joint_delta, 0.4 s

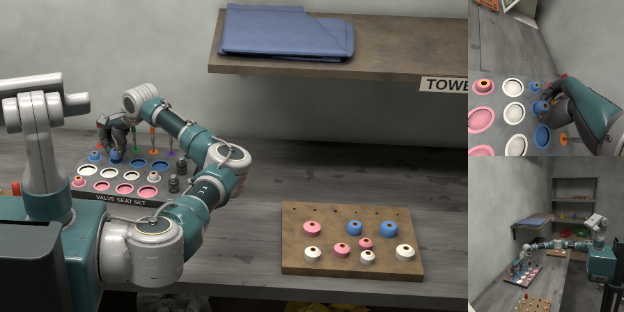R joints 80 21 -76 69 78 -57 -1, 682 39 58, 2 2 -100, 68 73 3, 23, tips 15 27 124, 24 66 125, 6 65 125, -10 43 56, -22 42 51. Torso joints 593. Base. Camera -797 -336 1058, 83 3 -56, 5 -100 2

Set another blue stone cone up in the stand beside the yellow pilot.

R498501500500499503499485t501516495i499493498m500491497r500500500l501499500 B500500500
